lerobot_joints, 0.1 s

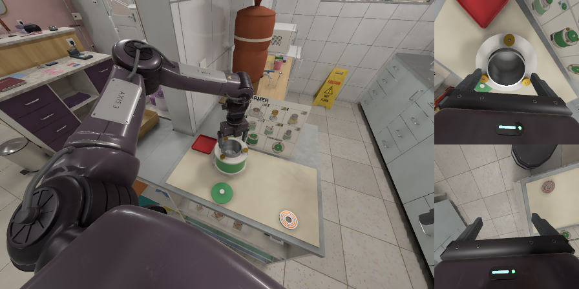R joints 147 55 -141 103 -84 28 126, 459 -353 336, 0 0 -100, 0 100 0, 110. L joints 110 36 -125 84 -68 18 11, 553 244 182, 0 0 -100, 81 -59 0, 110. Torso joints 841. Base. Head 34 48. Camera 122 43 690, 55 37 -74, 55 -83 0
{"right_j1.pos": 147.4, "right_j2.pos": 54.6, "right_j3.pos": -140.6, "right_j4.pos": 102.7, "right_j5.pos": -84.0, "right_j6.pos": 28.5, "right_j7.pos": 125.6, "right_grip.pos": 100, "left_j1.pos": 110.1, "left_j2.pos": 35.8, "left_j3.pos": -125.3, "left_j4.pos": 84.5, "left_j5.pos": -68.3, "left_j6.pos": 17.9, "left_j7.pos": 10.9, "left_grip.pos": 100, "t1.pos": 841.2, "forward.pos": 0.0, "left.pos": 0.0, "turn_left.pos": 0.0, "pan.pos": 33.6, "tilt.pos": 48.0}

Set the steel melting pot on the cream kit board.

{"right_j1.pos": 147.3, "right_j2.pos": 54.5, "right_j3.pos": -140.6, "right_j4.pos": 102.7, "right_j5.pos": -84.0, "right_j6.pos": 28.5, "right_j7.pos": 125.6, "right_grip.pos": 100, "left_j1.pos": 108.1, "left_j2.pos": 35.7, "left_j3.pos": -125.6, "left_j4.pos": 83.9, "left_j5.pos": -66.7, "left_j6.pos": 16.7, "left_j7.pos": 10.9, "left_grip.pos": 100, "t1.pos": 841.1, "forward.pos": -0.1, "left.pos": -0.1, "turn_left.pos": 0.0, "pan.pos": 33.5, "tilt.pos": 47.9}
